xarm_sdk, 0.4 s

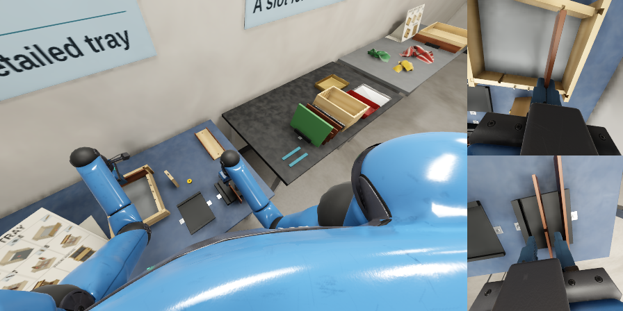R 403 -101 116, 2 1 -100, 28 -96 0, 32. L 532 383 179, 6 3 -100, 96 27 7, 5. Base. Camera 96 -21 855, 51 -17 -84, -31 -95 0
right.set_servo_cartesian([403.5, -100.8, 115.7, -179.8, -1.5, 16.4])
right.set_gripper_position(290)
left.set_servo_cartesian([532.4, 382.5, 178.6, 176.1, -0.9, 105.5])
left.set_gripper_position(47)
base.move(0.0, 0.0, 0.0)

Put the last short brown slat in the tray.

right.set_servo_cartesian([403.1, -101.0, 54.1, -180.0, -0.1, 16.8])
left.set_servo_cartesian([532.3, 382.2, 178.9, 176.1, -1.0, 105.5])
left.set_gripper_position(3)
